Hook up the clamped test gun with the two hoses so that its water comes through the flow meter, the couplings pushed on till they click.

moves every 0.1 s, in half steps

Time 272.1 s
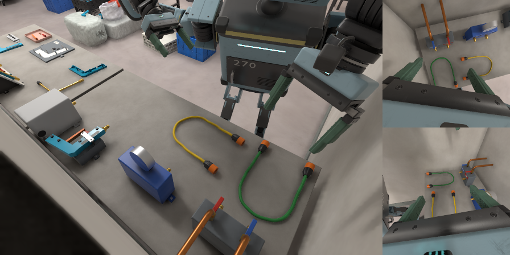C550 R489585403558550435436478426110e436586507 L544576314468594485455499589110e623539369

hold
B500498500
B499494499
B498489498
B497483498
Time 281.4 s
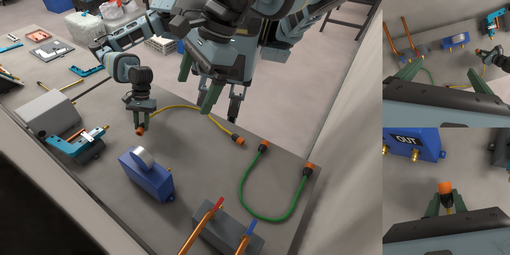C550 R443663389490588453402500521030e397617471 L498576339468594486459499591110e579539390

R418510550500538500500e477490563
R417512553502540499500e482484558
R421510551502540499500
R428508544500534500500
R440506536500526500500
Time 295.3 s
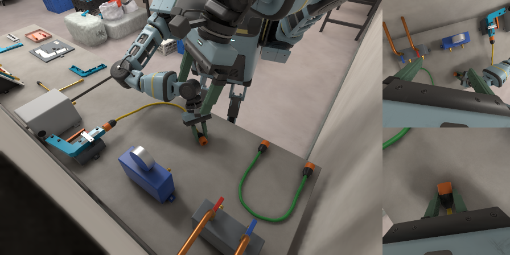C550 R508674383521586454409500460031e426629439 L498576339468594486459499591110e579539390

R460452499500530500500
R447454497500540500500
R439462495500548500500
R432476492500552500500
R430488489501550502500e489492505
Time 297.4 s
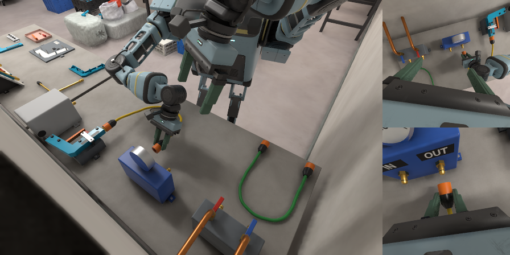C550 R466666367469586460420500560031e423622438 L498576339468594486459499591110e578539390

R481500476
R484500477
R485500479
R485500479
R485500479
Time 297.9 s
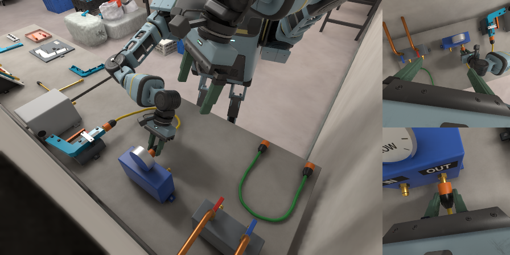C550 R461666361469586460421499561031e423621437 L498576339468594486459499591110e578539390

R484498477
R483496475
R481496472496500500500
R480498470
hold
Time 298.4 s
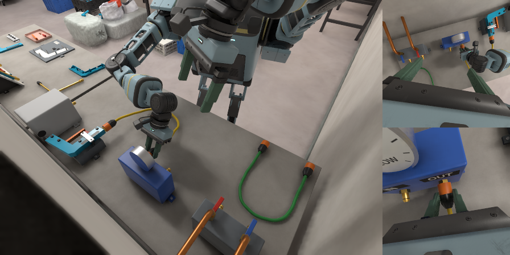C550 R458667358470587462420499560031e424621437 L498575340468594486459500591110e579539390

R490498483
R499498494
R504498502
R509498506
R510498508
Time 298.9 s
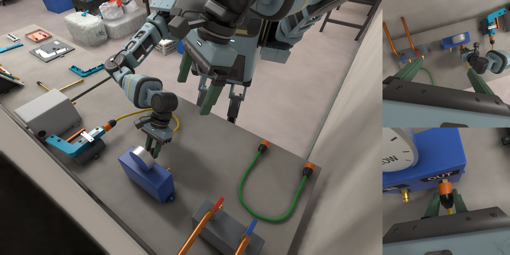C550 R458667358469586460421500561031e423621437 L498576339468594486459499591110e578539390

hold
hold
R510498508502500499527
hold
hold
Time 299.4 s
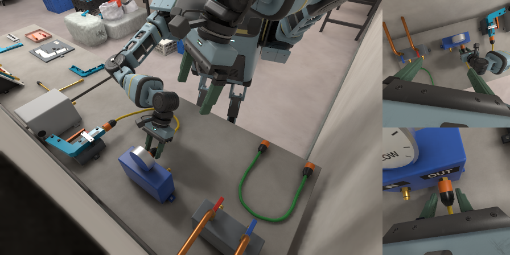C550 R460666359469586459421500561052e423621437 L498575339468594486459499591110e578539390

R500500500
hold
hold
R502496503 L504504500499502498500
R504488507 L508512498500508496500
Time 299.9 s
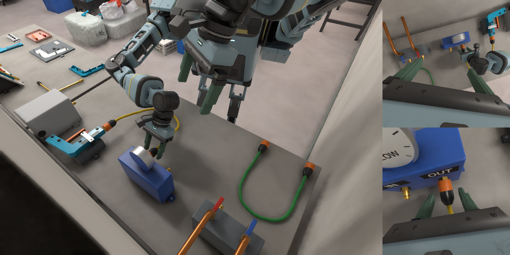C550 R460666359469586460421500561058e423621437 L498576339468594486459500591110e579539390

R507474512 L516526495499518494493e514520480
R509460518 L526544493498528489500e523532469
R505456532 L538558493498536485490e524530471
R496458547 L545566493497542480500
R485470563 L547570497497546480493
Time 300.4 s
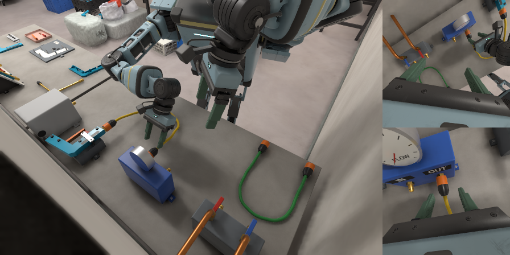C550 R461656367469586459421500561058e419618439 L507589337476597492487505599096e584546384

R470484574e450490545 L549570500500548481500e530538472
R464496576501500502500e445484552 L549568503504548484493e532544471
R466500570e452490552 L550568505505548485500
R473502556e463498543 L552568508505550485493
R483502538 L551564511506550487500
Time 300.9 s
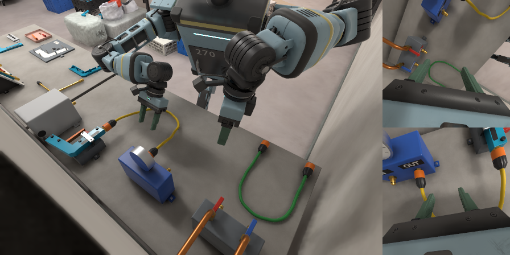C550 R453654386469586459420500561058e407616452 L521608338490599502534501594075e593556377

R489500521 L551562514507548489493
L550562516510548489500
L551562518511550491494
R500502500 L550556521512550493500e526524493
L550556524512550493497
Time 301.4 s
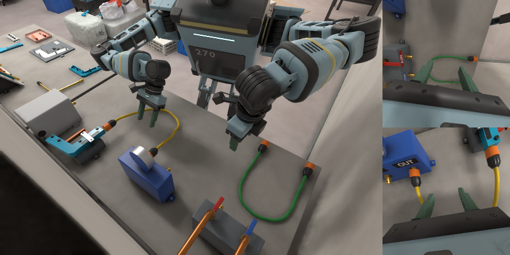C550 R451654388469586460421500561058e405616454 L535625343503599513573489568062e601564374

L549554526515548493500
L549554526517548497500
L550550528518548498500
L549550531518548498500e527526498
L547548535519548500500e523520500
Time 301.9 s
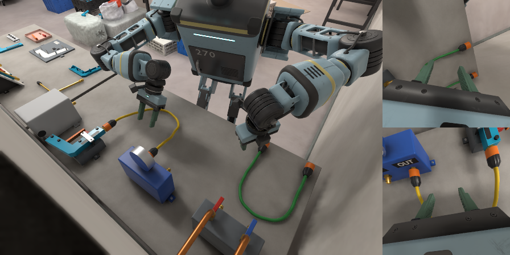C550 R451654388469586460421500561058e405616454 L548639351514596524594480526059e608573373

L545544536520548502500
L548544536520548502500
L546540537521546504500
L545538538522546505500
L543536539523546507500
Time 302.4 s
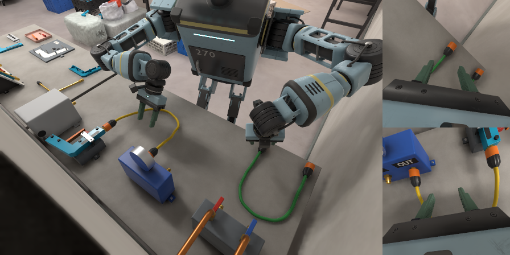C550 R451654388469586460421500561058e405616454 L561651361524591533596483477059e616580374

L542534542525544506500
L541532541523542507500
L536526536521536508500e520512506
L527520528518528506500
L518512517512518504500
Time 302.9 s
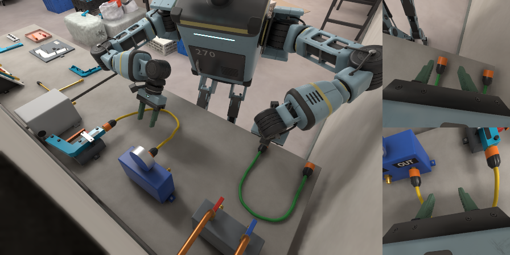C550 R451654388469586460421500561058e405616454 L571659371532585541582498442059e622585375

L509508511507510503500
hold
hold
hold
L497510499
L493524500
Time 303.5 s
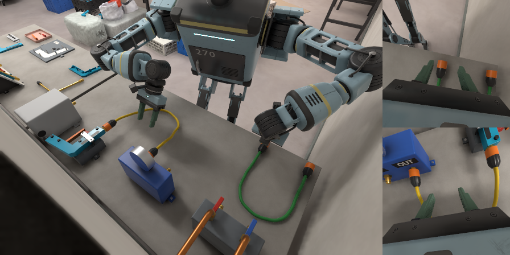C550 R451654388469586460421500561058e405616454 L572660373532585542579500439059e623586375

L490540499499498498500
L488550500
L491552501500498500500
L497548499
L500536500
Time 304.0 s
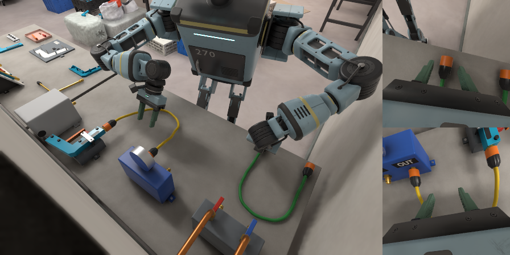C550 R451654388469586460421500561058e405616454 L570673373532584543580500440059e618593373

L500524500
L500512500
hold
hold
L500500500500500500460
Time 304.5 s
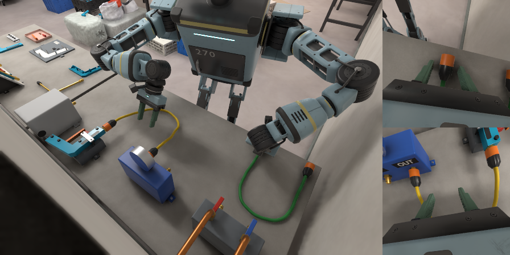C550 R451654388469586460421500561058e405616454 L570677373532585543580500440059e618594373

L500500500500500500460
L500500500500500500460
L500500500500500500464
hold
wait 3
L490498499500504500500e485492495
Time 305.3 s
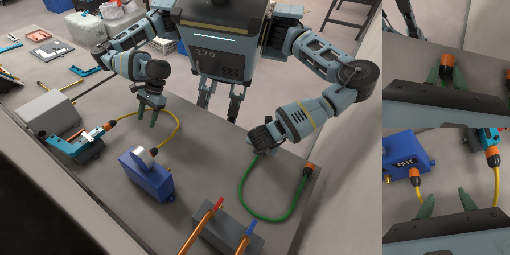C550 R451654388469586460421500561058e405616454 L570677373532585543580500440031e618594373

L476494498500512500500
L453488496500522500500
L434484496500530500500
L426482494500538500500
L423480493500546500500
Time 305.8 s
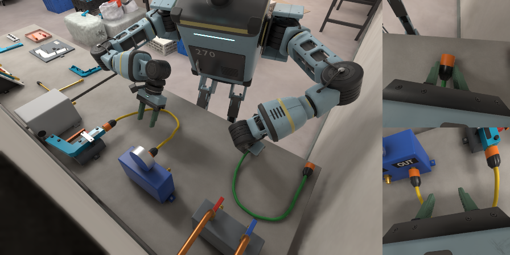C550 R451654388469586460421500561058e405616454 L556673372541584534564500423031e602593369

L426478494500550500500e409484492
L429476494500550500500
L428474493498552501500
L427472491498552501500
L425466489500552500500
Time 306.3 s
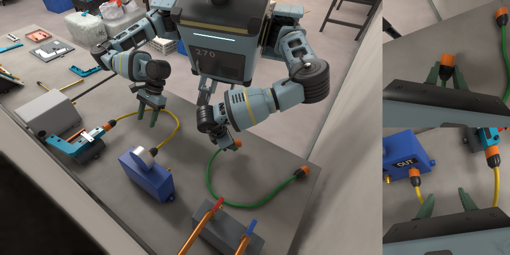C550 R451654388469586460421500561058e405616454 L536667370552585511520500402031e579589368

L427462484500552500500
L429458480500554500500e438472517
L434456480500552500500e446466519
L440452475498552501500
L447452471498552501500
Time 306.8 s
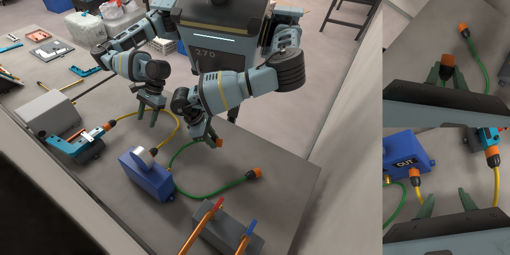C550 R451654388469586460421500561058e405616454 L519656365552585487475500403031e563582373

L459454467500552500500
L467454461500552500500
L477456458500552500500
L487460456501552497500e520466502
L500466453501552497500
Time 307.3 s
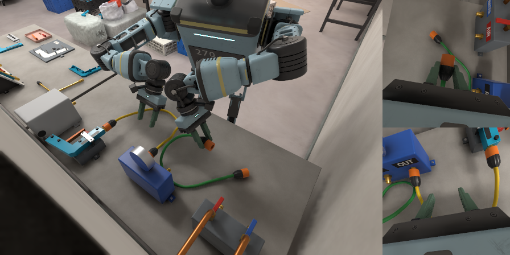C550 R451654388469586460421500561058e405616454 L509643354538584462428501430031e563574374

L510472447502552496500
L522484444504552495500
L533492442505550492500
L542504442504550491500
L547516439502550492500e572502491
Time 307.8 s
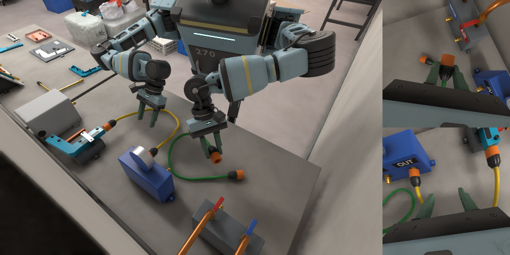C550 R451654388469586460421500561058e405615454 L516639338521584450404507472031e579571372

L554528439501548490500
L558536441501546490500
L557542444501544490500
L557548447499542491500
L557550447498542492500e565524503
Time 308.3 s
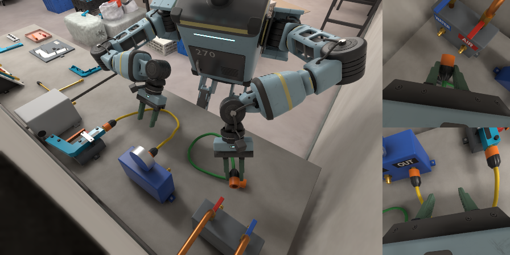C550 R451654388469586460421500561058e405616454 L530648324507583445402515511031e599576370

L557552447498542492500e556526503
Re500500500 L552550447496542490500e557538505
L550548448496542490500e555548506
L543540451499538494500
L532530457498532497500
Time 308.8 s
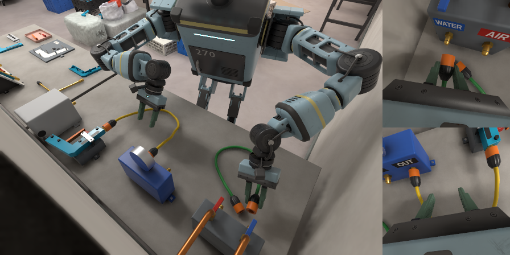C550 R451654388469586460421500561058e405616454 L545662308489582444417523550031e614586372

L521520469499522498500
L510510482499512498500
L505502492
hold
hold
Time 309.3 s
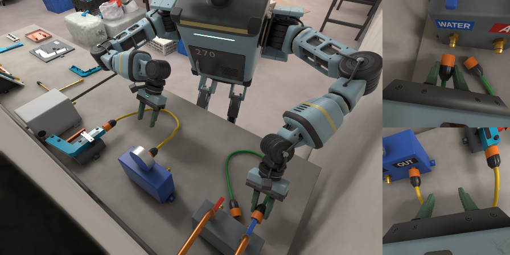C550 R451654388469586460421500561058e405616454 L548665303484582445423525559031e616588372

L500500500
L499500498
L492500495
L486500492
L481500488
L480500482500498500500
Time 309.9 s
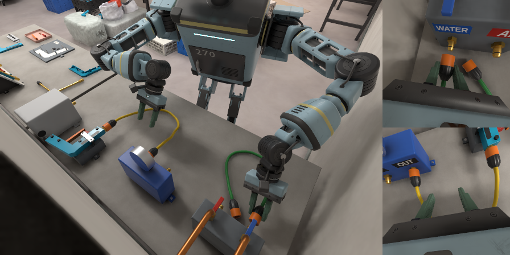C550 R451654388469586460421500561058e405616454 L546666301484582445423525559031e613588371

L480498479
L482498478
L484500477
L483498475
L481498472
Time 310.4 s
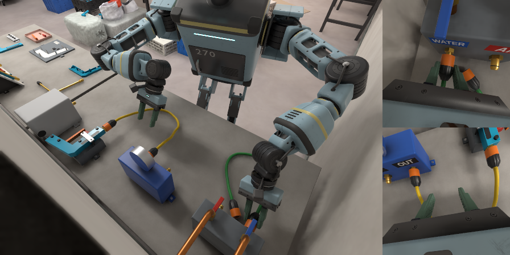C550 R452654389469586460421500561058e405616454 L541666296485583445423525558031e606590370

L480498470
L477498467
L477498467
L489498481
L498498492e508492502
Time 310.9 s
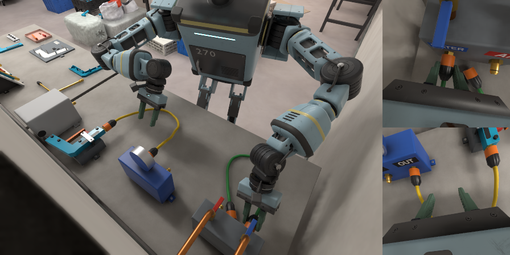C550 R452653389469586459421500561058e405616454 L540666295486583446423525558031e603590369

L503498501
L504498507
L504498507
hold
hold
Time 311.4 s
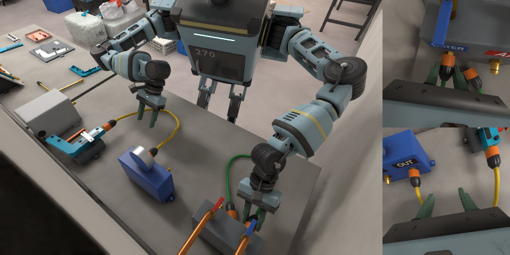C550 R451654388469586460421500561058e405616454 L540666295485582445423525558031e605589369

L504498507500500500527
hold
hold
hold
L499496503
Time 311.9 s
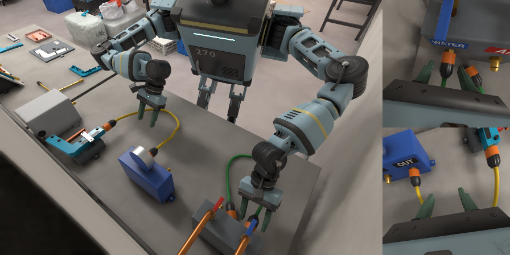C550 R452654388469586460421500561058e405616454 L541665296485582445423525558058e606589370

L502488508
L502474515
L503464524501498502500
L498460534502492503500
L493466542501484506500
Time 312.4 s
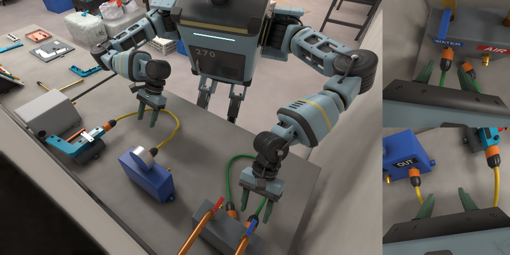C550 R451654388469586460421500561058e405616454 L542659300485582445421524557058e610585371

L483478545502474511500
L473496547504464514500
L464508548503458517500e467496492
L462516549502454518500
L463514546500454519500
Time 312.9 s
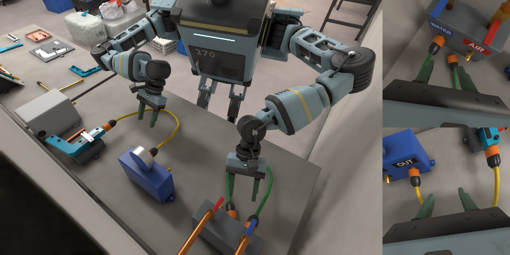C550 R451654388469586460421500561058e405616454 L534657314494582442404511526058e606583370

L467512541499458517500
L476512533499468514500
L483508522499478510500
L490504511500488504500
hold
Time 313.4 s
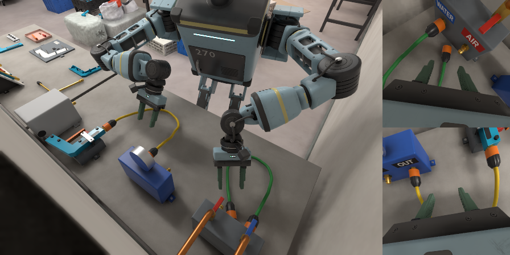C550 R451654388469586460421500561058e405616454 L528660322500581441400500500058e599586369

hold
L500500500500500500500
hold
L500500500
L501504497
L503512489
L502524480
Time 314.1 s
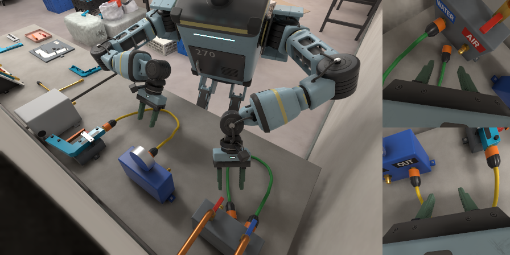C550 R451654388469586460421500561058e405616454 L528660322500581441400500499058e598587368

L501536471500498500500
L502542466
L504540467
L501538471
L499536472
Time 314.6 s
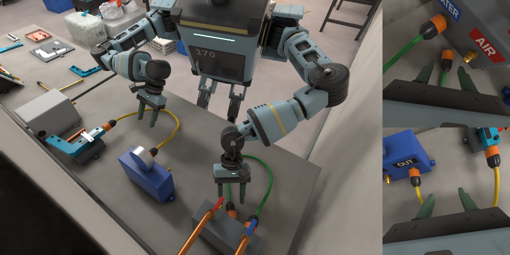C550 R451654388469586460421500561058e405616454 L528671313501581441400500498058e595594368

L500530474
L500520481
L499512491
hold
hold
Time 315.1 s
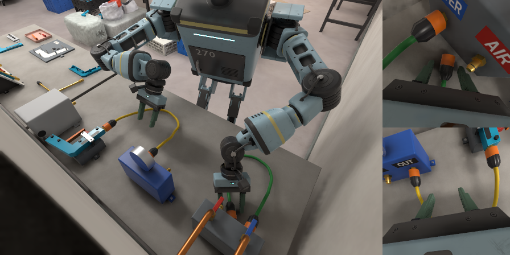C550 R451654388469586460421500561058e405616454 L528676309501581441400500498058e593598368

L500500500500500500460
L502500499500500500460
L500500500500500500460
L500500500500500500461e496490500
Le496492500
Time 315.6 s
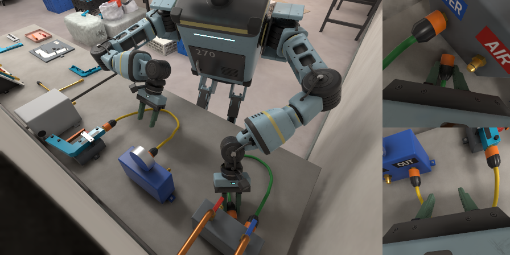C550 R451654388469586460421500561058e405616454 L528676309501581441400500499031e592597368

hold
hold
hold
L500498512500502500500
L499496529500504500500
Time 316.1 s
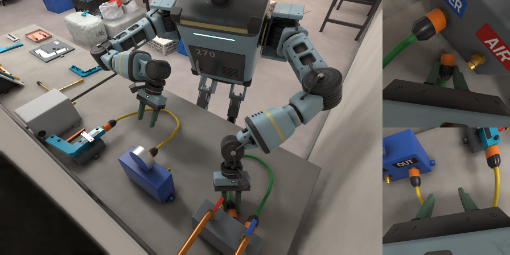C550 R451654388469586460421500561058e405616454 L528676310500581441400500499031e593596368

L495492550500508500500
L491488569500512500500
L483480580500516500500
L477470582500518500500
L467466581500518500500
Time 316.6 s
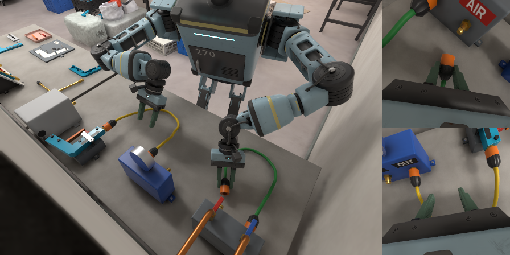C550 R451654388469586460421500561058e405616454 L525672328493581441401500512031e598592368

L459466579500520500500e488472500
L448474576502522499500
L439482572502524499500
L428490567500526500500
L422496560500526500500
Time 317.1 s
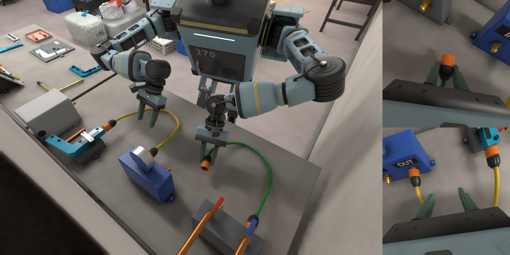C550 R451654388469586460421500561058e405616454 L508665350479581445406500535031e590588368

L416500547500530500500
L411502531500532500500
L417500511500530500500e449498505
L429500494501526502500e461498505
L451498485501518502500e474498504
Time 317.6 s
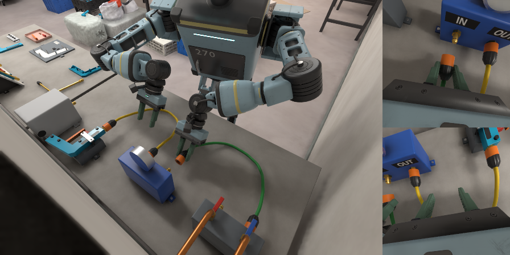C550 R451654388469586460421500561058e405616454 L487665355466581452418500557031e576589369

L473500486500510500500
L489498493
hold
hold
hold
L498500492
